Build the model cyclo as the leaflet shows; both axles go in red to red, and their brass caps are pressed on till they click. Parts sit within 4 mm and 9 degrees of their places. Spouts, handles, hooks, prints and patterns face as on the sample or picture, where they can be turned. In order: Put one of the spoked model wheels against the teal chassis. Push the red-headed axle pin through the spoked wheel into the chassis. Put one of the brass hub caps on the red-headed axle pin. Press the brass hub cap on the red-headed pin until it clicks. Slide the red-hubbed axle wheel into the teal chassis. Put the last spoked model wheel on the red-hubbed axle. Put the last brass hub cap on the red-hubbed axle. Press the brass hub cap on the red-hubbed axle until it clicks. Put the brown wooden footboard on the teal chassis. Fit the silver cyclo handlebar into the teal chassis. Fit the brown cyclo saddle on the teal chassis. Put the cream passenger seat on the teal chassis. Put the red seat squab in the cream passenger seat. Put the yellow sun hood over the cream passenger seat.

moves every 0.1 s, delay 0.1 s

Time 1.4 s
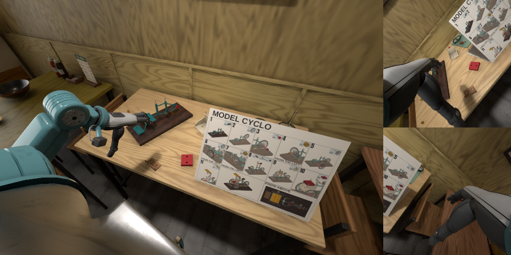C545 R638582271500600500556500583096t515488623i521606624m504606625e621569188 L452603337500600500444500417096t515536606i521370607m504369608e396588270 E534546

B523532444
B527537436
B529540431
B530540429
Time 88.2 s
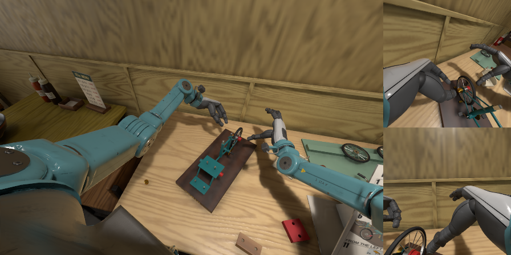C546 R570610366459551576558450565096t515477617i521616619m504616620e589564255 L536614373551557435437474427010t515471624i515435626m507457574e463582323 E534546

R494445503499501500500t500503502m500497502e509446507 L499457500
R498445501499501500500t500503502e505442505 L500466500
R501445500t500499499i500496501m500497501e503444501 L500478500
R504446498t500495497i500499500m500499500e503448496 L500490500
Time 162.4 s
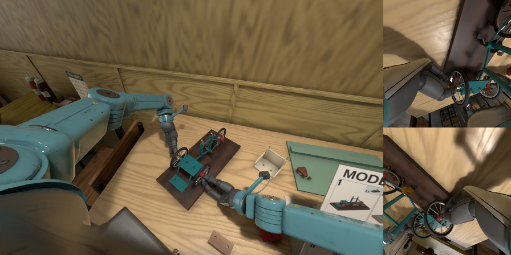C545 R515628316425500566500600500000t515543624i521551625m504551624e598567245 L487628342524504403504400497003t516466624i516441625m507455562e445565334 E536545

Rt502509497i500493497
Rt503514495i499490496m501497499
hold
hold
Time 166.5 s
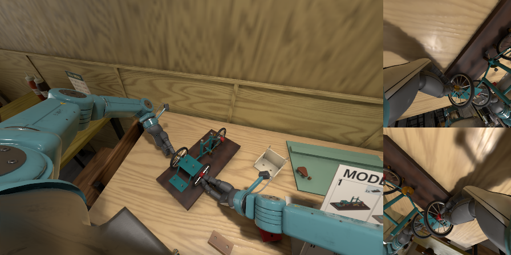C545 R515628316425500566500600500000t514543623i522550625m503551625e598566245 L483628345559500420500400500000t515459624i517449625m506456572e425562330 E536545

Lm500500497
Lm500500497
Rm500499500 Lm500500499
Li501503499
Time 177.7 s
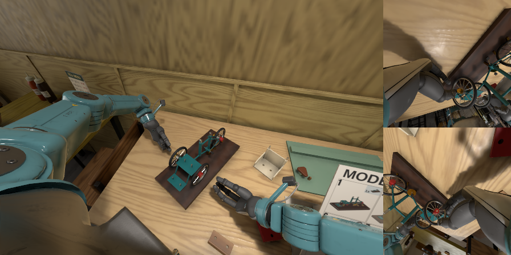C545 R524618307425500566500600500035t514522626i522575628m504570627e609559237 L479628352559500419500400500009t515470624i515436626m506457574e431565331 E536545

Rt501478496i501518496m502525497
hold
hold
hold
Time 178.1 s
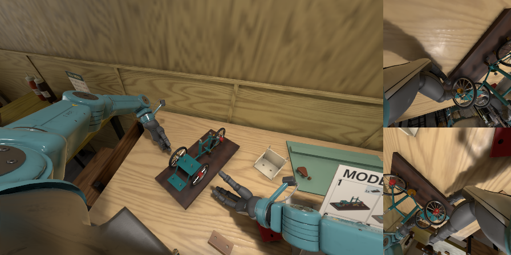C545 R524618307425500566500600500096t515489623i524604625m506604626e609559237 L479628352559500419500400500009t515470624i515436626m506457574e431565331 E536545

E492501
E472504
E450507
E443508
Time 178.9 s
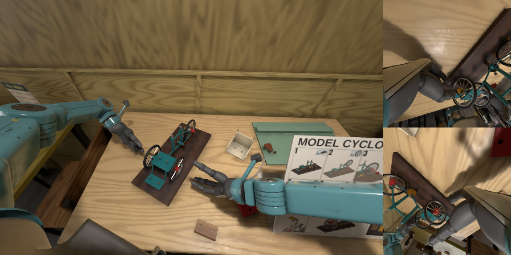C547 R506618311412500547500600500096t515488623i524605624m506606626e604558262 L451627343576500436500400500009t515470624i515436626m506457574e409564312 E522547

hold
hold
hold
R500500498498502499500t500502501i500498501m500498500
R500501495495504498500t500507501i500492501m500492500
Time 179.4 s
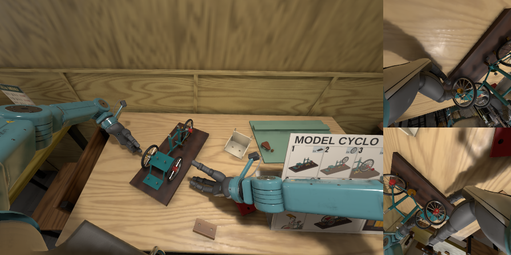C547 R505618311411500546500600500096t515488623i524605624m506606626e604558263 L449627343577500436500400500009t515470624i515436626m506457574e408564311 E522547

R501501492491506496500t500511501i500489501m500488500
R501502489488508495500t500513501i500488500m500489500
R501502487486510495500t500511501i500490500m500488500
R501502487486510495500i500489500m500488500
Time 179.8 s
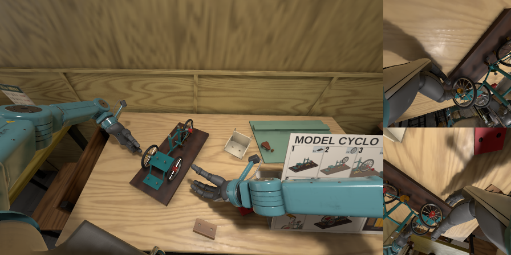C547 R505619307417512554505599485080t515499624i523592626m506594625e603555265 L449627343577500436500400500009t515470624i515436626m506457574e408564311 E522547

R501502487485510494500i500489500m500488500
R501502487485510494500t500501498i500489500m500488500e491490509
R500502487485510494500t500506499i500489500m500488500e490492508
R500502488486510494500t500509500i500488500m500488500
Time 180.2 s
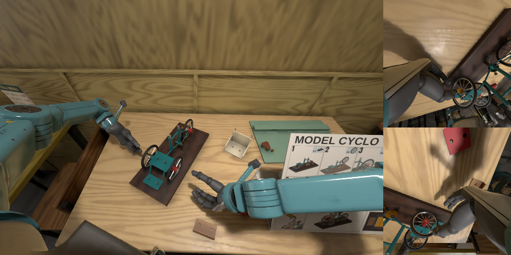C547 R506620301427531561509593463059t516505625i523579626m506579626e600550268 L449627343577500436500400500009t515470624i515436626m506457574e408564311 E522547

R500502488486510494500t500510500i500488500m500488500
R501502487485510494500t500511500i500494500m500494500
R501502488485510494500t500510500i500496500m500495500
R500502488485510494500t500511500
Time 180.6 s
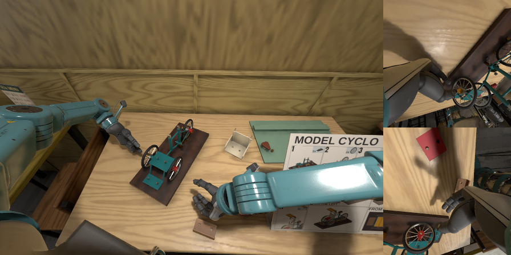C547 R507622296440551562510582443035t516517625i523567626m506567626e595547271 L449627343577500436500400500009t515470624i515436626m506457574e409564311 E522547

R500502489486510494500t500501499i500497499m500498499
R500502489486510494500t500506499i500496499m500496499
R500503489485510494500t499505500i501500500m500501500
R500503489485510494500t500507500i500499500m500499500
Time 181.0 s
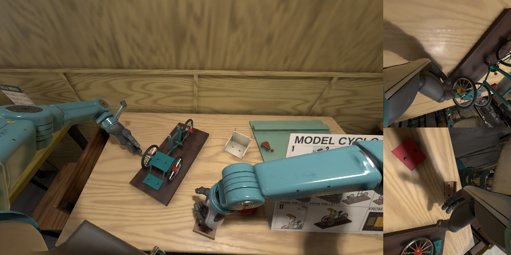C547 R508624291455568557507567426025t516524624i523564625m506564625e590545274 L449627343577500436500400500009t515470624i515436626m506457574e409564311 E522547

R501503489486510494500t501511498i499496499m500497499
R501502489486510494500t500502500i500501500m500501500
R501503489485510495500t500499500
R500503490485511495500t499496501
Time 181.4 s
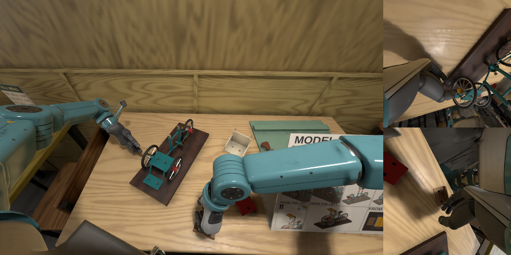C547 R509625286469583547500549413017t516532624i523563625m506563625e585545276 L449627343577500436500400500009t515470624i515436626m506457574e409564311 E522547

R500503490486511494500
R500503489486510494500
R501503489485510494500
R501503490485510494500
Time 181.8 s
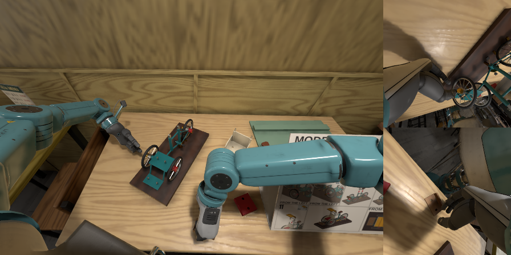C547 R510627281483593532489530405022t515529624i524565625m506565625e582548277 L449627343577500436500400500009t515470624i515436626m506457574e409564311 E522547

R501504490486510494500
R501504490486510494500
R501504490486510495500e494508501
R501503492488509495500
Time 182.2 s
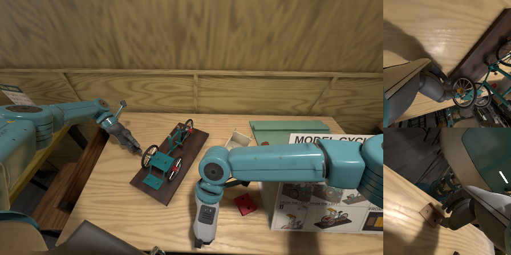C547 R510629276494599512476511404022t515529624i524565625m506565625e579552277 L449627343577500436500400500009t515470624i515436626m506457574e409564311 E522547

R501503494491506496500
R500502496494504498500
R500501498497502499500
hold
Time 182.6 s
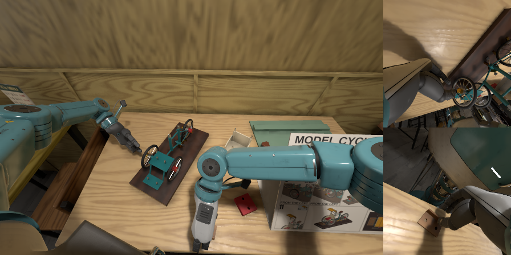C547 R511629273500600501468500405022t515529624i524565625m506565625e577555277 L449627343577500436500400500009t515470624i515436626m506457574e408564311 E522547

hold
R501509500500501500500
R502517500
R502519500499501500500
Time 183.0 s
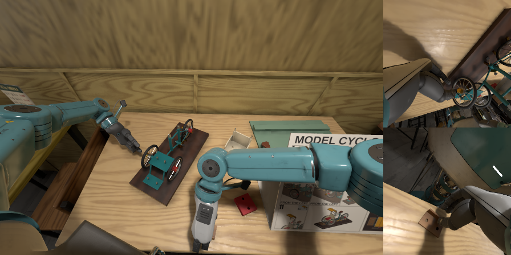C547 R511632273500600500467500406022t515529624i524565625m506565625e577556277 L449627343577500436500400500009t515470624i515436626m506457574e408564311 E522547

R501516500
R500510500500501500500
R500504500
hold
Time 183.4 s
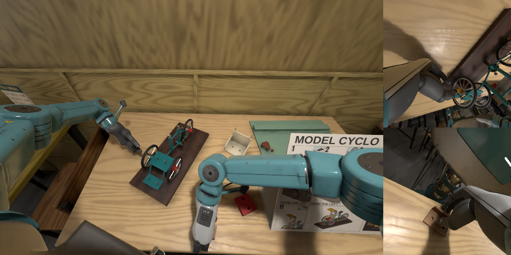C547 R511637273500600499466499406022t515529624i524565625m506565625e576560276 L449627343577500436500400500009t515470624i515436626m506457574e408564311 E522547

Rt500503500i500498500m500498500
Rt500506500i500496500m500495500
Ri500495500
Rt500505500i500495500m500495500
Rt500504500i500495500m500495500
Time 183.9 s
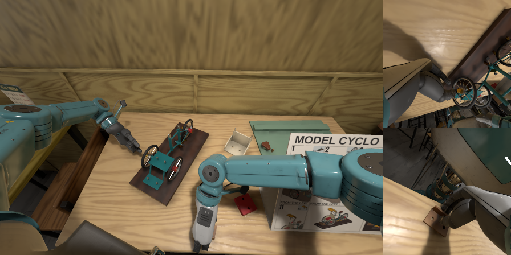C547 R511638273500600500466500406014t515533624i524562625m506562625e577560276 L449627343577500436500400500009t515470624i515436626m506457574e408564311 E522547

Rt500504500i500495500m500495500
Rt500504500i500495500m500495500
Rt500505500i500495500m500495500
Rt500501500i500495500m500495500
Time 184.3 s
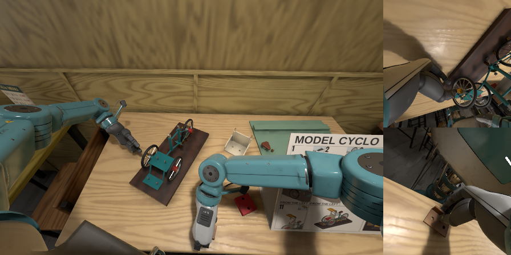C547 R511637273500600500466500406004t515537625i524556625m506556625e577560276 L449627343577500436500400500009t515470624i515436626m506457574e408564311 E522547

Rt500504498i499498499m500499499
Rt501510496i498496498m500497497
Rt501517493i498495497m499495496
R500499500i499494497m499494497
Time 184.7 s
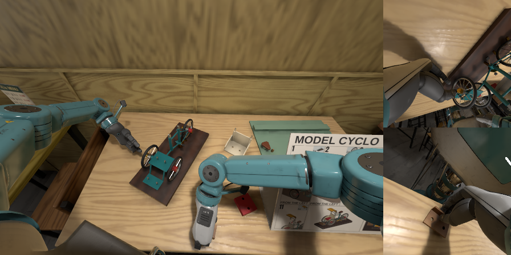C547 R511637273500600500466500406001t515538624i524554625m507555625e577560276 L449627343577500436500400500009t515470624i515436626m506457574e408564311 E522547

R500492500i499493497
R500484500t502514495m500493497
R500481500
R500483500
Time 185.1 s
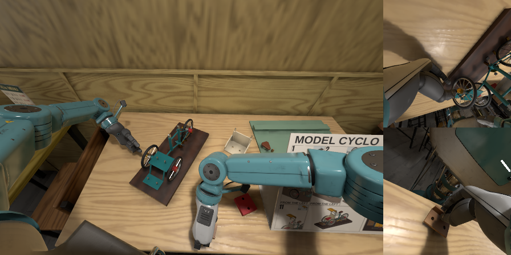C547 R511634273500600500466500406000t515540624i524554625m506555625e577558276 L449627343577500436500400500009t515470624i515436626m506457574e408564311 E522547

R500490500
R500496500
hold
hold
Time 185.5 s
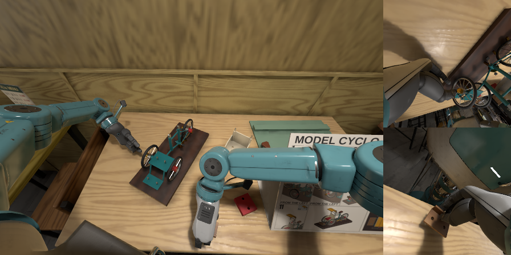C547 R512629273500600500466500406000t516540624i524554625m507555625e579556277 L449627343577500436500400500009t515470624i515436626m506457574e408564311 E522547

L500493500
L500484501
L499472501
L500462500
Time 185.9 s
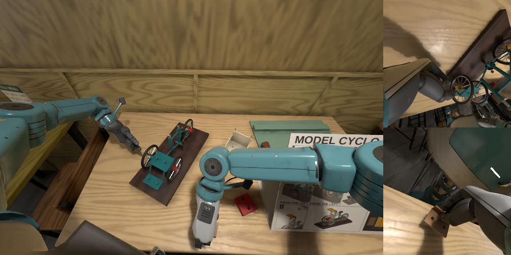C547 R512629273500600500466500406000t516540624i524554625m507555625e579556277 L449622343577500436500400500009t515470624i515436626m506457574e406562311 E522547

L500456499
L500453500
L500452500
L500452500e488478494
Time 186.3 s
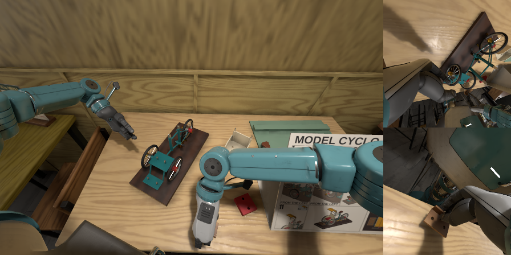C547 R512630273500600500466500406000t516540624i524554625m507555625e579556277 L449603343577500436500400500009t515470624i515436626m506457574e398553307 E522547

L500455500
L500460500
L500471500
L500481500
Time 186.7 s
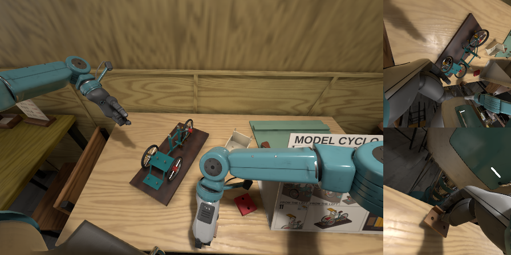C547 R512630273500600500466500406000t516540624i524554625m507555625e578556277 L449585343577500436500400500009t515470624i515436626m506457574e393545305 E522547

L500491500
hold
hold
hold
hold
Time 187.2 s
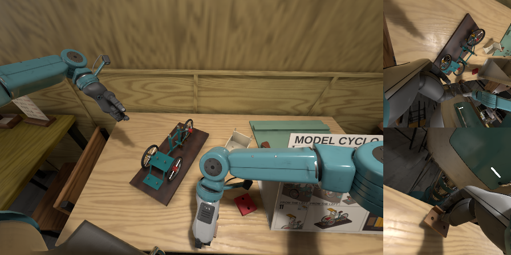C547 R512630273500600500466500406000t516540624i524554625m507555625e578556277 L449582343577500436500400500009t515470624i515436626m506457574e392544304 E522547

hold
B500500506
B500499517
B500499529
L499500500 B500498540
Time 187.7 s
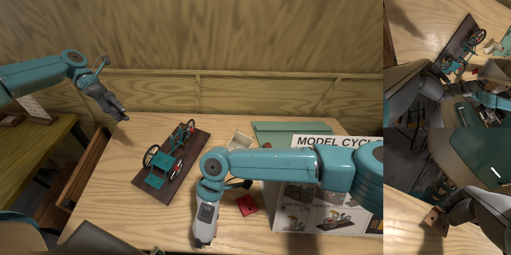C547 R512630273500600500466500406000t516540624i524554625m507555625e578556277 L449582343577500436500400500009t515470624i515436626m506457574e392544304 E522547

B501498550
B501498558
B500498565
B500497571
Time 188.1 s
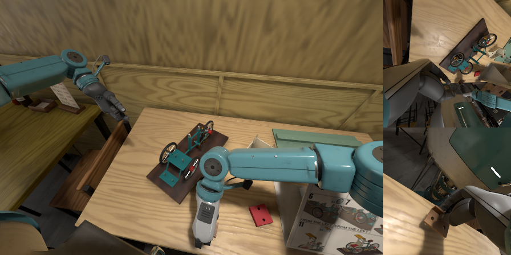C547 R511630273500600500466500406000t516540624i524554625m507555625e578556277 L449582343577500436500400500009t515470624i515436626m506457574e392544304 E522547

B500497575
B501497576
B501497576
B501497574
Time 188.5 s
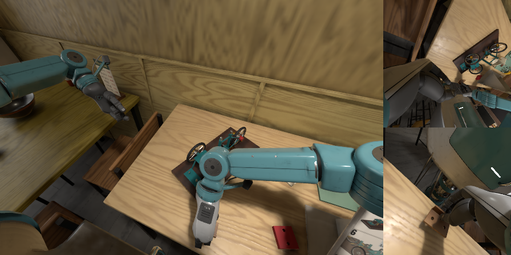C547 R512630273500600500466500406000t516540624i524554625m507555625e578556277 L449582343577500436500400500009t515470624i515436626m506457574e392544304 E522547

B500498569
B500498563
B500498556
B500498548
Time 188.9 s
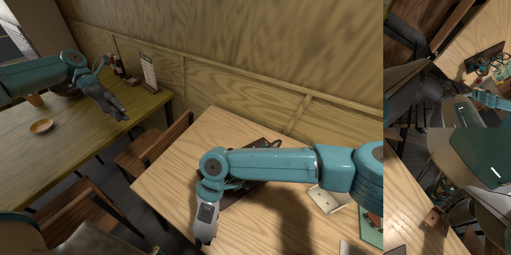C547 R512630273500600500466500406000t516540624i524554625m507555625e579556277 L449582343577500436500400500009t515470624i515436626m506457574e392544304 E522547

B500499537
B501499526
B501499514
hold
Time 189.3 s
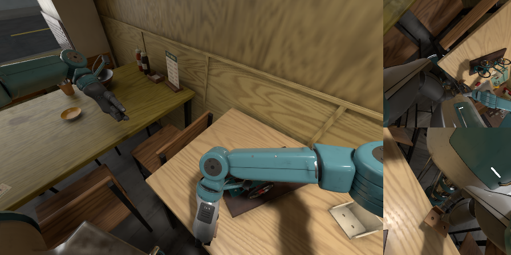C547 R512630273500600500466500406000t516540624i524554625m507555625e579556277 L449582343577500436500400500009t515470624i515436626m506457574e393544304 E522547

hold
hold
hold
R503499504500503500500
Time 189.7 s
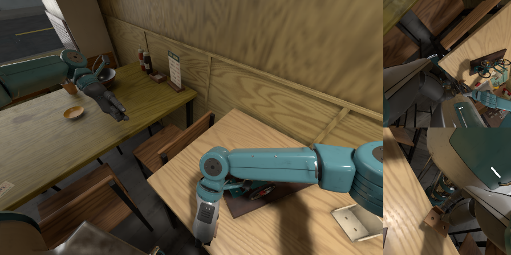C547 R512630273500600500466500406000t516540624i524554625m507555625e578556277 L449582343577500436500400500009t515470624i515436626m506457574e392544304 E522547

R506498508500507500500
R510498514499511501500t502513495m499492496
R513497519499514501500
R515497522499517501500
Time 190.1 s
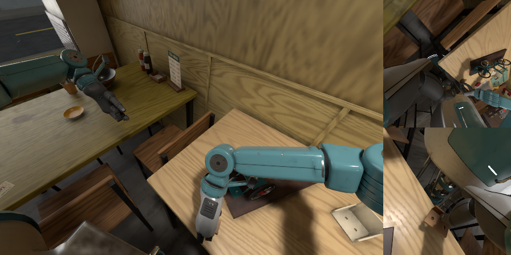C547 R514629276499600499457499410000t516540624i524554625m507554625e582556276 L449582343577500436500400500009t515470624i515436626m506457574e392544304 E522547

R516496523500518501500
R517496523500518501500e518495493
R516495523499518501500
R516496523499518501500
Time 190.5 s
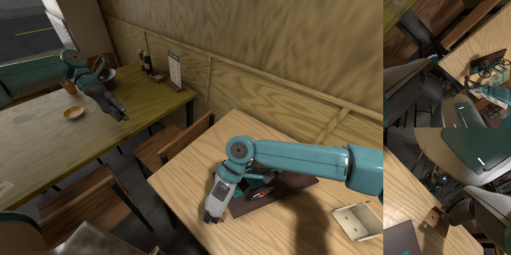C547 R520628286498600499436498423000t516539624i524554625m507554625e590555272 L449582343577500436500400500009t515470624i515436626m506457574e392544304 E522547

R516497523499518500500
R516496522499518500500
R516496522500518501500
R515496522500517501500e512496494
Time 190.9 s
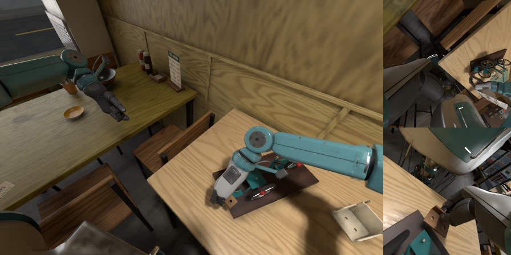C547 R527626295496600498418496443000t516539624i524554625m507554625e596555269 L449582343577500436500400500009t515470624i515436626m506457574e392544304 E522547

R514497520500516501500e509496496
R510497515499512500500
R507498510500508500500
hold
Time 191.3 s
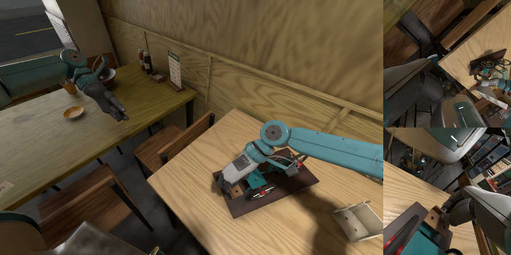C547 R533624303495600498407494463000t516539624i524554625m507554625e600554267 L449582343577500436500400500009t515470624i515436626m506457574e392544304 E522547

R501500501
R500500500500500500500
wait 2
R500503500499499500500
R501506500498498499500
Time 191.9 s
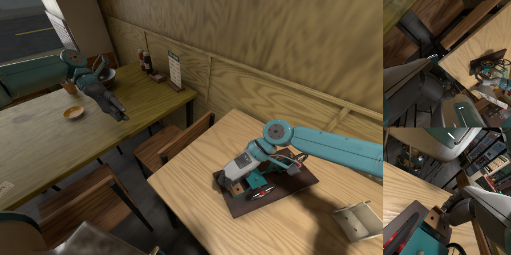C547 R534624305495600498406494466000t516539624i524554625m507554625e601554266 L449582343577500436500400500009t515470624i515436626m506457574e392544304 E522547

R500507500498499499500
R500506499
R500505500
R500504500
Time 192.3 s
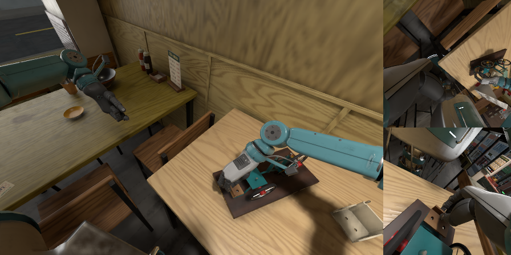C547 R534627304496600496407494465000t516539624i524554625m507554625e599555267 L449582343577500436500400500009t515470624i515436626m506457574e392544304 E522547

hold
R500501500
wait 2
R500502500
R500504500
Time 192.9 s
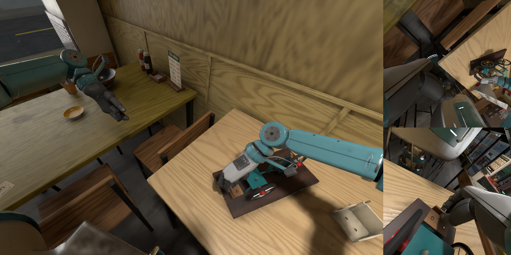C547 R534628304496600496407495465000t516539624i524554625m507554625e599556267 L449582343577500436500400500009t515470624i515436626m506457574e392544304 E522547

R501505500500500501500
R501504500
hold
R500500500
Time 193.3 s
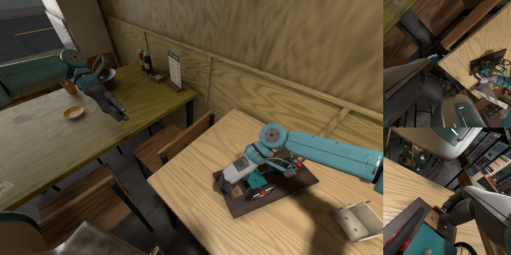C547 R534629304495600496407494465000t516539624i524554625m507554625e599557267 L449582343577500436500400500009t515470624i515436626m506457574e392544304 E522547

hold
hold
hold
hold
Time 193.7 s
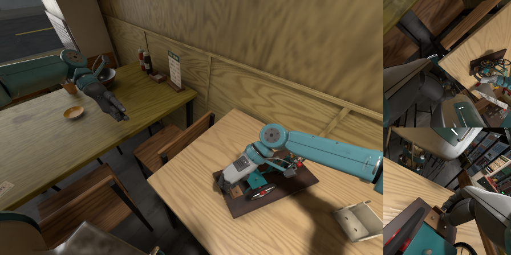C547 R534629304495600496407494465000t516539624i524554625m507554625e599557267 L449582343577500436500400500009t515470624i515436626m506457574e392544304 E522547

hold
hold
hold
hold
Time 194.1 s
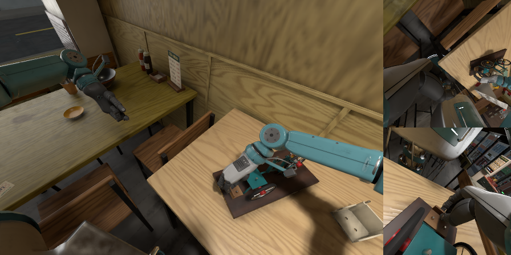C547 R534629304495600496407494465000t516539624i524554625m507554625e599557267 L449582343577500436500400500009t515470624i515436626m506457574e392544304 E522547

hold
Rt501510497i499495498m499494497
Rt500503499i500498499m500498499
Rt500499500i500501500m500501500
